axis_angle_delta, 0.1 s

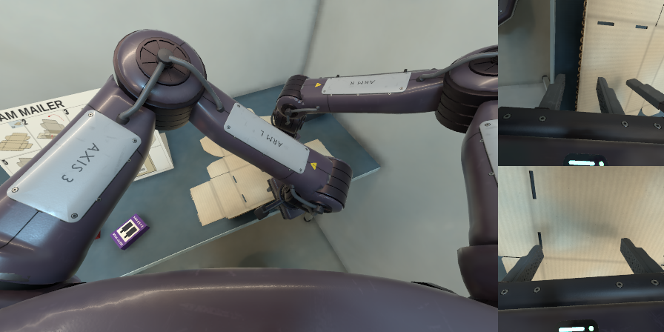R 533 -97 843, 7 5 -100, -57 82 0, 110. L 383 -79 854, 37 18 -91, 83 39 41, 44. Base. Head 0 56. Camera 127 -2 1413, 55 0 -83, 0 -100 0

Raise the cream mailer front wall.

right position: 0.0 0.0 0.0
left position: 0.0 0.1 0.0; rotation: 0.12 -0.99 -0.01 0.4; gripper: 0.4
base: 0.0 0.0 0.0
